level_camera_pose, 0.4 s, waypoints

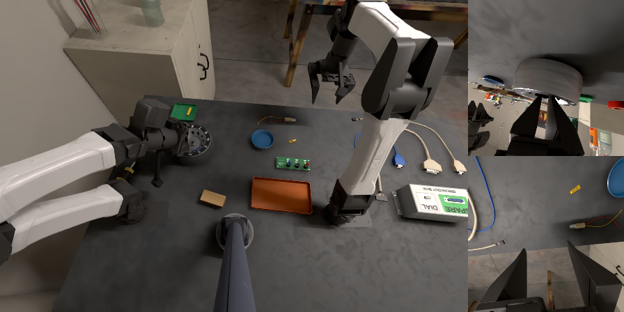R 300 508 491, 1 100 -2, -100 1 3, 75. L -158 578 351, 41 72 56, -85 7 52, 12. Camera 628, 0 87 49, 100 0 0
R575627373501600498400501503075 L461644338541572556415507552012

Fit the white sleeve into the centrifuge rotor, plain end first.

L461644338541572557415508552027
